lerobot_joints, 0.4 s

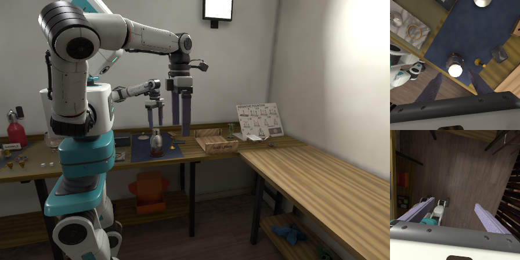R joints -14 137 34 105 -43 88 -145, 380 -283 374, 0 0 -100, 0 -100 0, 128. L joints 71 73 -56 119 -87 106 -4, 372 344 207, 0 0 -100, 75 66 0, 80. Torso joints 400. Base. Camera 222 -927 569, 30 91 -30, 95 -31 1
{"right_j1.pos": -14.4, "right_j2.pos": 137.4, "right_j3.pos": 33.6, "right_j4.pos": 104.9, "right_j5.pos": -43.2, "right_j6.pos": 88.1, "right_j7.pos": -145.4, "right_grip.pos": 100, "left_j1.pos": 70.5, "left_j2.pos": 72.9, "left_j3.pos": -55.6, "left_j4.pos": 119.0, "left_j5.pos": -87.2, "left_j6.pos": 106.4, "left_j7.pos": -3.7, "left_grip.pos": 63, "t1.pos": 399.8, "forward.pos": 0.0, "left.pos": 0.0, "turn_left.pos": 0.0}

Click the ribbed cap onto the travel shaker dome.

{"right_j1.pos": -14.4, "right_j2.pos": 137.5, "right_j3.pos": 33.6, "right_j4.pos": 104.9, "right_j5.pos": -43.1, "right_j6.pos": 88.0, "right_j7.pos": -145.4, "right_grip.pos": 100, "left_j1.pos": 88.0, "left_j2.pos": 65.8, "left_j3.pos": -62.7, "left_j4.pos": 117.5, "left_j5.pos": -78.2, "left_j6.pos": 112.9, "left_j7.pos": 5.4, "left_grip.pos": 63, "t1.pos": 399.6, "forward.pos": 0.0, "left.pos": -0.1, "turn_left.pos": 0.0}
